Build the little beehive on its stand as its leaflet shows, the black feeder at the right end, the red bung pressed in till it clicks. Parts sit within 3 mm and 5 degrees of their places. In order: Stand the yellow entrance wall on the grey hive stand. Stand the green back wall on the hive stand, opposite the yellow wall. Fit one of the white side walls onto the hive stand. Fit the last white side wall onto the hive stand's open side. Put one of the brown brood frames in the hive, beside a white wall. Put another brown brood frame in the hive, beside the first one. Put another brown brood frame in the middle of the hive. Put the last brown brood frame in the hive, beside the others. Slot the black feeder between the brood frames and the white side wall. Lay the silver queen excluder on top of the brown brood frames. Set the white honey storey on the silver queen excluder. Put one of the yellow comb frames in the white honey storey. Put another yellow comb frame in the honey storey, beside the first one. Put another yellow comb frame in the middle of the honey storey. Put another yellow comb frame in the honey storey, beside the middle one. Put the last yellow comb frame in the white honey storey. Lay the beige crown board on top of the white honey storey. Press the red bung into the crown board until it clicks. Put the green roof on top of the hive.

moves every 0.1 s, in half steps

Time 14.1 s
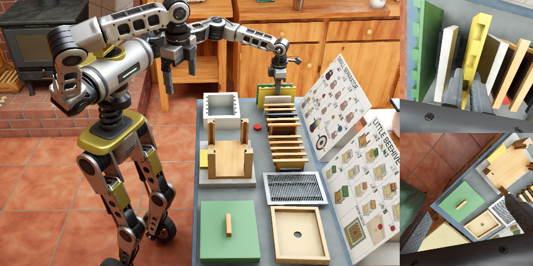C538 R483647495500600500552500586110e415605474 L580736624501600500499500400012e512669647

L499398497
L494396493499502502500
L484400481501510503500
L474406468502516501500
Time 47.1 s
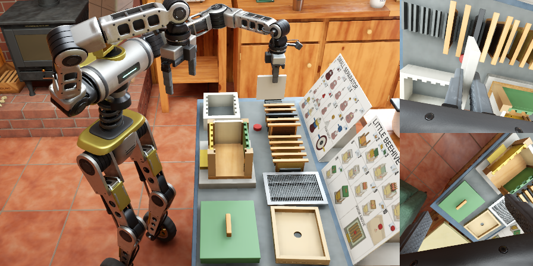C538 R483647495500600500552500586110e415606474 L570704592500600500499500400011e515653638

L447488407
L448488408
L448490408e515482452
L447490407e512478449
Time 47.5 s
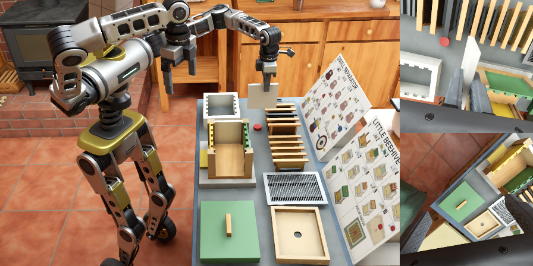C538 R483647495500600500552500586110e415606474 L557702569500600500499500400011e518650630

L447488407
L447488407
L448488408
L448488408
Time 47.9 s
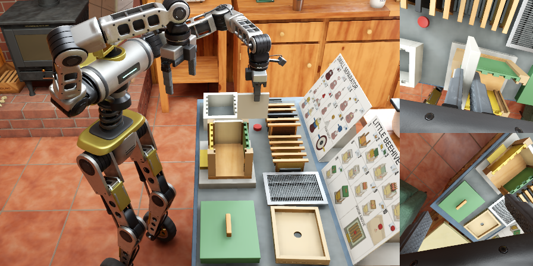C538 R483647495500600500552500586110e415606475 L545699549500600500499500400011e521647617

L447488407
L447488407
L448488408
L448488408e488482418
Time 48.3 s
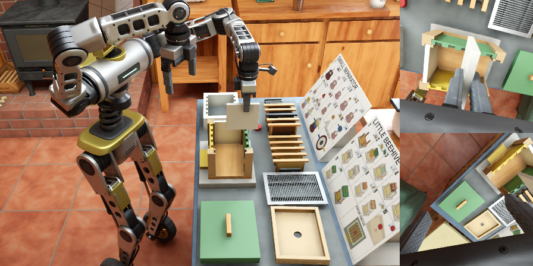C538 R483647495500600500552500586110e415606475 L534697529500600500499500400011e520644600

L448490410
L454506421
L464526438
L482534465
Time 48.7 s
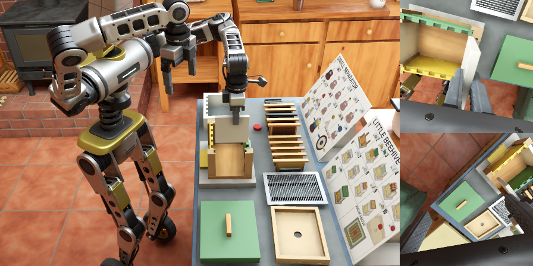C538 R483647495500600500552500586110e415605474 L525697514500600500499500400011e517643584

L494534489
L500522500
hold
hold
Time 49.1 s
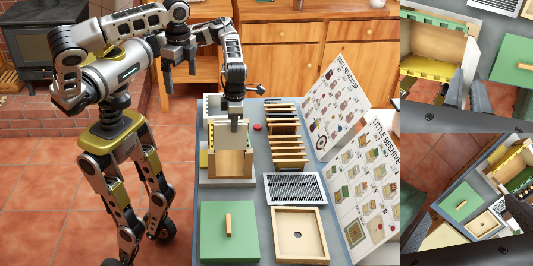C538 R483647495500600500552500586110e415605474 L523703511500600500499500400011e517646583

hold
L502500501
L502506501
L500510500
L500512500
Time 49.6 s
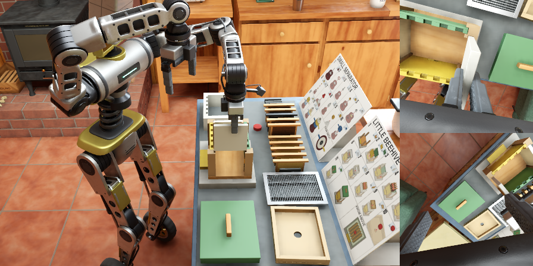C538 R483647495500600500552500586110e415605474 L524704511500600500499500400011e518646583

L500512500
L499512502
L500510500
L500506500
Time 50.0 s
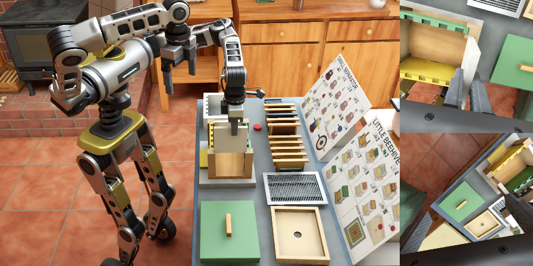C538 R483647495500600500552500586110e415605474 L524706511500600500499500400011e518647583

hold
L500500500
hold
L500500500
L500514500
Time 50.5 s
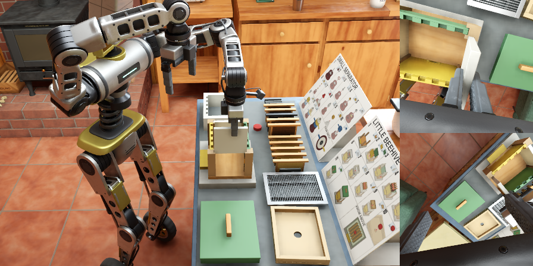C538 R483647495500600500552500586110e415605474 L524707511500600500499500400011e518647583

L500530500
L500548500
L500560500
L500568500
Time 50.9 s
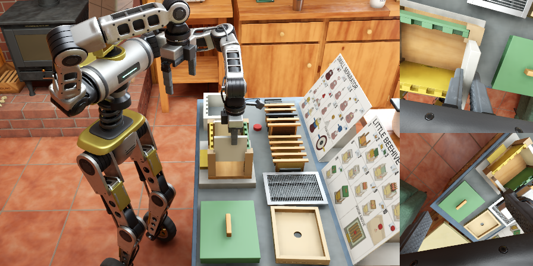C538 R483647495500600500552500586110e415605474 L524718511500600500499500400011e519652582

L500568500
L500560500
L500550500
L500536500
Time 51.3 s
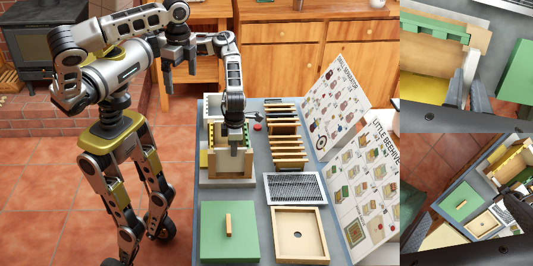C538 R483647495500600500552500586110e415605474 L524731511500600500499500400011e520659581

L500524500
L500512500
hold
hold
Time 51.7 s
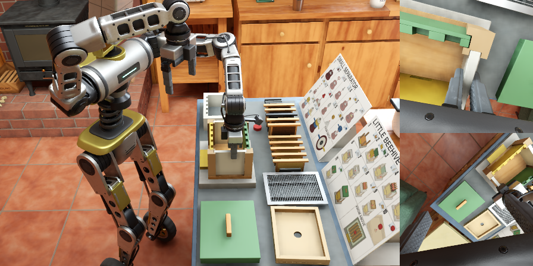C538 R483647495500600500552500586110e415605474 L524733511500600500499500400011e520660581

L500502500500500500519
hold
hold
hold
hold
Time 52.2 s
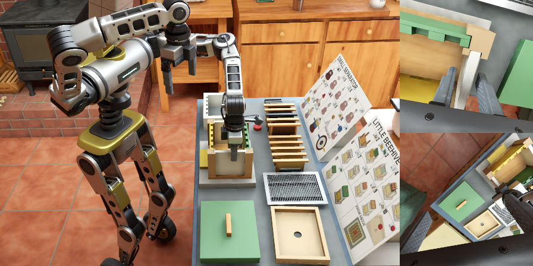C538 R483647495500600500552500586110e415605474 L524733511500600500499500400030e520660581

L500484500
L502464501
L503438503
L504422510
